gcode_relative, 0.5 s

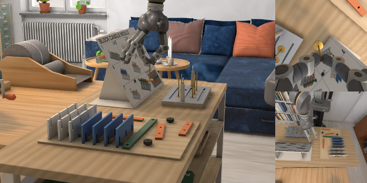R 609 -19 973, 8 6 -99, 76 64 10, 0, tips 0 -12 175, 30 94 176, 0 10 178, -30 96 176. Camera -26 1428 1264, 41 -87 -26, -90 -43 -1

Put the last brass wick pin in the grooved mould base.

G91 G1 X-35.7 Y-108.2 Z25.7 A0.1 B-0.4 C-0.4 S0.0
